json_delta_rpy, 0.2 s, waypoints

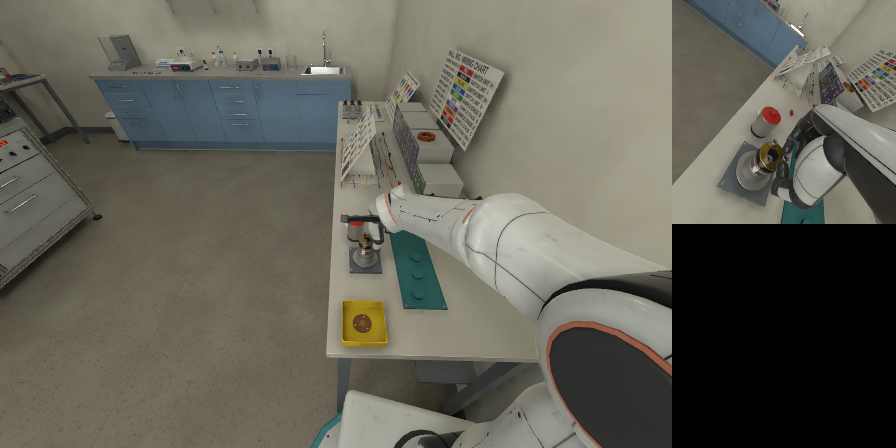R 580 178 109, 5 1 -100, 99 14 5, 6, tips 24 47 154, 25 87 156, 9 62 101, -14 57 89, -31 56 79. Camera 22 176 682, 72 17 -68, 23 -97 0

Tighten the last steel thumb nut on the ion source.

{"arm": {"position": {"x": 1.0, "y": -1.0, "z": 0.2}, "rotation": {"roll": 0.0, "pitch": 0.0, "yaw": 7.0}, "thumb": {"thumb_x": -0.4, "thumb_y": -0.1, "thumb_z": 0.3}, "index": {"index_x": -0.4, "index_y": -0.4, "index_z": -0.2}, "middle": {"middle_x": 0.0, "middle_y": 0.0, "middle_z": 3.0}, "ring": {"ring_x": 0.0, "ring_y": 1.0, "ring_z": 4.0}, "little": {"little_x": 1.0, "little_y": 0.0, "little_z": 5.0}}}
